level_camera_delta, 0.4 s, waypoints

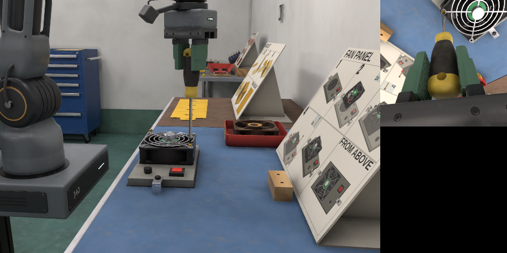R 1 54 723, 1 100 1, -79 0 62, 31. Base. Camera 288, 0 25 97, 100 -1 0

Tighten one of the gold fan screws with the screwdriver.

R501499500500531501490 B500500500
